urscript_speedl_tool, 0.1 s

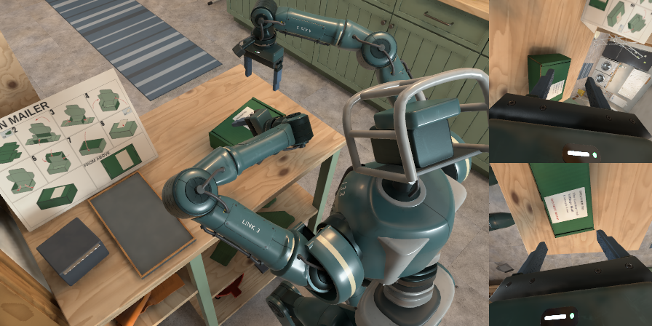R 40 702 900, -1 100 0, -76 -1 64, 94. L -17 727 696, -60 61 52, -46 -79 40, 60. Base. Camera 1761, -1 77 63, 100 2 0

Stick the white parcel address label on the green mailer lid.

speedl(in_tool([0.000, 0.000, 0.000, 0.00, 0.00, 0.00]), a=5) # right
rq_move(22) # right
speedl(in_tool([0.000, 0.000, 0.000, 0.00, 0.00, 0.00]), a=5) # left
rq_move(115) # left
set_base([0.000, 0.000, 0.00])
